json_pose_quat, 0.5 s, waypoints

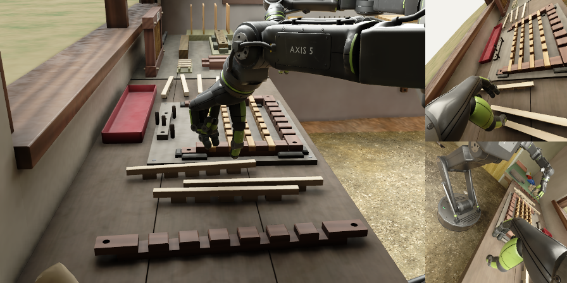R 440 -385 84, 0 0 -100, -35 94 0, 43, tips 15 18 124, 24 75 125, 7 76 125, -10 40 66, -21 39 59. L 434 289 79, 0 -2 -100, -82 57 -1, 48, tips 15 -15 124, 24 -78 126, 6 -78 125, -10 -40 66, -21 -39 60. Base. Camera 220 1016 378, 28 -89 -36, -95 -30 -1
{"right": {"position": [0.440, -0.385, 0.084], "rotation": [0.001, 0.176, -0.984, 0.002], "gripper": 0.043, "thumb": [0.015, 0.018, 0.124], "index": [0.024, 0.075, 0.125], "middle": [0.007, 0.076, 0.125], "ring": [-0.010, 0.040, 0.066], "little": [-0.021, 0.039, 0.059]}, "left": {"position": [0.434, 0.289, 0.079], "rotation": [0.003, 0.465, -0.885, 0.009], "gripper": 0.048, "thumb": [0.015, -0.015, 0.124], "index": [0.024, -0.078, 0.126], "middle": [0.006, -0.078, 0.125], "ring": [-0.010, -0.040, 0.066], "little": [-0.021, -0.039, 0.060]}, "base": [0.000, 0.000, 0.000]}

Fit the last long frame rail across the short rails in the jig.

{"right": {"position": [0.440, -0.384, 0.084], "middle": [0.006, 0.076, 0.125]}, "left": {"position": [0.373, 0.440, 0.067], "rotation": [0.003, 0.236, -0.972, 0.001], "gripper": 0.049, "middle": [0.005, -0.079, 0.126]}}
